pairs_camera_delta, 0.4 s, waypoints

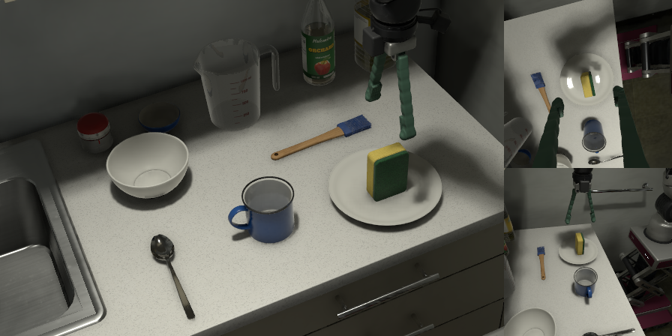R 225 -90 1368, 8 73 68, 40 60 -69, 96. Camera 1055, -8 -74 -67

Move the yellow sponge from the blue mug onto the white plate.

position x=-2 y=-17 z=-15 rotation rx=-0.3 ry=+0.1 rz=+0.0
